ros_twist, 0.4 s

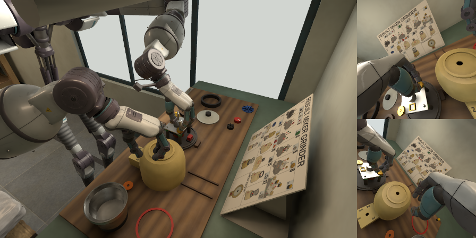R 745 -216 197, 0 0 -100, 86 51 1, 27, tips 22 34 153, 33 82 155, 9 82 155. L 723 7 131, 0 -1 -100, -98 -18 0, 6, tips 21 -46 153, 33 -71 154, 9 -73 155. Base. Camera 1026 -508 629, -40 67 -62, 87 50 -2

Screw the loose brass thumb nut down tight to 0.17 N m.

right_twist: {linear: {x: 0.000, y: 0.000, z: 0.000}, angular: {x: 0.00, y: 0.00, z: 0.00}}
right_gripper: {position: 0.028}
right_thumb: {thumb_x: 0.000, thumb_y: 0.000, thumb_z: 0.000}
right_index: {index_x: 0.000, index_y: 0.000, index_z: 0.000}
right_middle: {middle_x: 0.000, middle_y: 0.000, middle_z: 0.000}
left_twist: {linear: {x: 0.001, y: -0.003, z: -0.002}, angular: {x: -0.02, y: -0.01, z: 1.75}}
left_gripper: {position: 0.005}
left_thumb: {thumb_x: 0.000, thumb_y: 0.000, thumb_z: 0.000}
left_index: {index_x: 0.000, index_y: 0.000, index_z: 0.000}
left_middle: {middle_x: 0.000, middle_y: 0.002, middle_z: 0.000}
cmd_vel: {linear: {x: 0.000, y: 0.000}, angular: {z: 0.000}}
